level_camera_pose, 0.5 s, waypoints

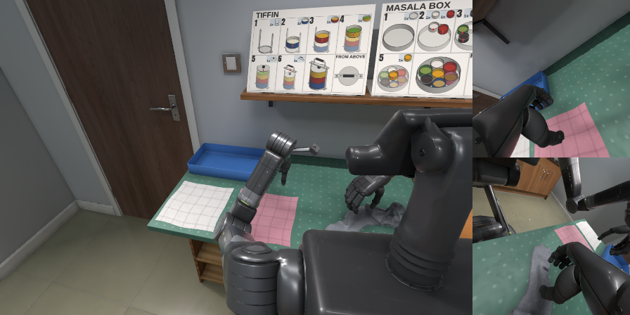R 386 628 601, 1 100 0, -97 1 -23, 50, tips 15 14 124, 21 80 125, 4 80 125, -12 80 122, -28 82 109. L 136 577 734, 0 100 0, -14 0 -99, 60, tips 15 -9 124, 21 -84 126, 4 -84 125, -12 -85 122, -28 -87 109. Base. Camera 1509, -4 55 83, 100 7 0
R597657400501600500403501477050t500500500i500500500m500500500r500500500l500500500 L534644434500600500486500401060t500500500i500500500m500500500r500500500l500500500 B500500500

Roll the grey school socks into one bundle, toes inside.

R626654403500600500405500532050i500500499r500500499
